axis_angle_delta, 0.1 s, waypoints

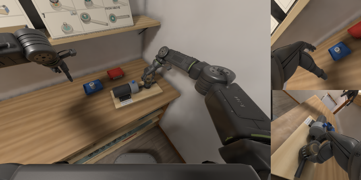R 601 -92 89, 0 0 -100, -29 96 0, 46, tips 12 10 104, 20 69 105, 5 68 105, -9 36 47, -19 36 43. L 478 335 246, 0 -1 -100, -78 -63 1, 81, tips 13 11 103, 20 -89 104, 5 -90 105, -8 -34 56, -18 -33 50. Base. Head 0 50. Camera 133 1 545, 63 0 -77, 0 -100 0

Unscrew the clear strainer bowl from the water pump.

right position: -0.1 0.0 -0.1; rotation: -0.01 0.00 -1.00 20.5; gripper: 4.9; thumb: 0.1 -0.2 0.0; index: 0.0 0.4 0.0; middle: 0.1 0.2 0.0; ring: 0.0 0.0 0.0; little: 0.0 0.0 0.0
left position: -0.1 0.0 0.0; rotation: 0.07 -0.13 -0.99 0.9; thumb: 0.0 0.0 0.0; index: 0.0 0.0 0.0; middle: 0.0 0.0 0.0; ring: 0.0 0.0 0.0; little: 0.0 0.1 0.0
base: 0.0 0.0 0.0
head: -0.2 0.0
